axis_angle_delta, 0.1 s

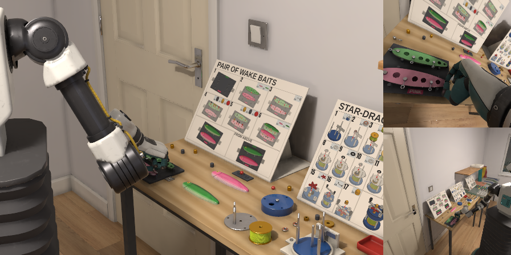R 293 -456 24, 12 -3 -99, 12 -99 4, 0, tips 18 36 106, 19 54 108, 7 43 68, -10 41 61, -21 40 55. Base. Camera -1343 -219 837, 91 -20 -38, -22 -98 -2

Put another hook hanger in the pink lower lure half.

position: 0.0 0.0 -0.3; thumb: 0.0 0.2 -0.1; index: 0.1 -0.2 -0.1; middle: 0.0 0.0 0.1; ring: 0.0 0.0 0.0; little: 0.1 -0.1 0.0
base: 0.0 0.0 0.0
